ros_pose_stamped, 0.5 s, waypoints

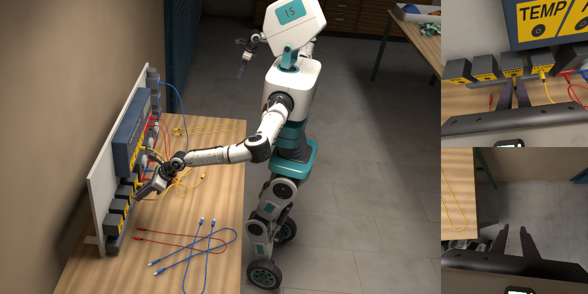R 415 -439 191, 25 2 -97, 10 -100 0, 32. L 473 655 130, 61 18 -77, 28 -96 0, 12. Base. Camera -196 1679 1274, 25 -76 -59, -93 -35 6
right_pose: {position: {x: 0.4148, y: -0.4392, z: 0.1913}, orientation: {x: -0.991, y: -0.049, z: -0.124, w: 0.006}}
right_gripper: {position: 0.0320}
left_pose: {position: {x: 0.4730, y: 0.6549, z: 0.1297}, orientation: {x: -0.931, y: -0.135, z: -0.335, w: 0.047}}
left_gripper: {position: 0.0122}
base: {forward: 0.0000, left: 0.0000, turn_left: 0.000}

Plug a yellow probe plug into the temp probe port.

right_pose: {position: {x: 0.4150, y: -0.4394, z: 0.1911}, orientation: {x: -0.991, y: -0.049, z: -0.124, w: 0.006}}
left_pose: {position: {x: 0.4868, y: 0.6568, z: 0.1353}, orientation: {x: -0.926, y: -0.133, z: -0.350, w: 0.049}}
left_gripper: {position: 0.0002}
